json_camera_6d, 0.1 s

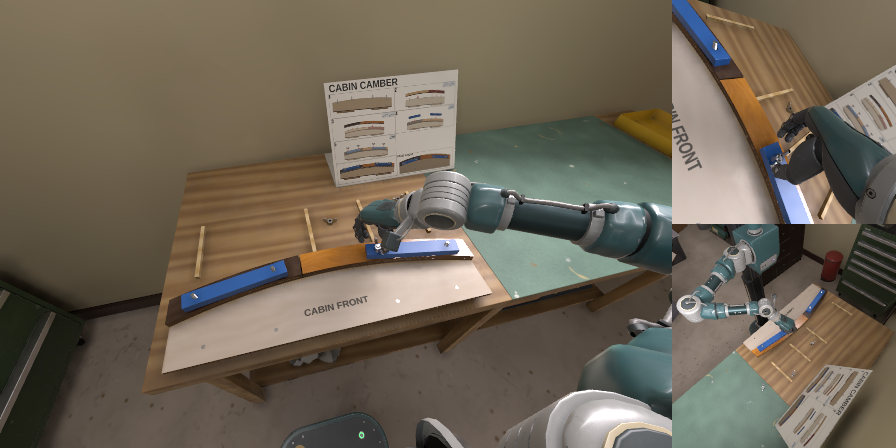R 83 42 589, 1 64 76, -70 -54 46, 39, tips 11 18 124, 24 72 125, 6 73 125, -10 40 66, -21 39 60. Base. Head -13 50. Camera 568, -1 -64 -77
{"arm": {"position": [0.083, 0.042, 0.589], "rotation": [-0.713, 0.540, -0.448, -0.701, -0.542, 0.463], "gripper": 0.039, "thumb": [0.011, 0.018, 0.124], "index": [0.024, 0.072, 0.125], "middle": [0.006, 0.073, 0.125], "ring": [-0.010, 0.040, 0.066], "little": [-0.021, 0.039, 0.060]}, "base": [0.000, 0.000, 0.000], "head": [-0.228, 0.868]}

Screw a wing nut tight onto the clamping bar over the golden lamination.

{"arm": {"position": [0.090, 0.038, 0.587], "rotation": [-0.719, 0.529, -0.450, -0.695, -0.548, 0.466], "gripper": 0.022, "thumb": [0.032, 0.026, 0.123], "index": [0.024, 0.072, 0.126], "middle": [0.006, 0.072, 0.125], "ring": [-0.010, 0.040, 0.066], "little": [-0.021, 0.039, 0.059]}, "base": [0.000, 0.000, 0.000], "head": [-0.228, 0.868]}
